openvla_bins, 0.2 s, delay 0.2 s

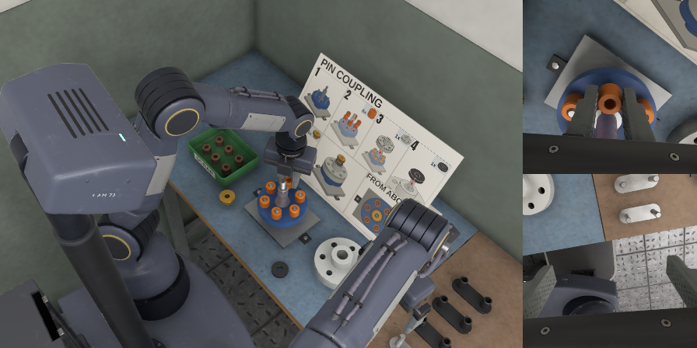R 209 209 911, 0 60 80, 57 66 -49, 110. L 65 16 1283, 0 60 80, 94 28 -21, 23. Base. Camera 1133, 0 -59 -80

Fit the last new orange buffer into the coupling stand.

128 128 128 128 128 128 255 128 130 131 128 128 128 24 128 128 128
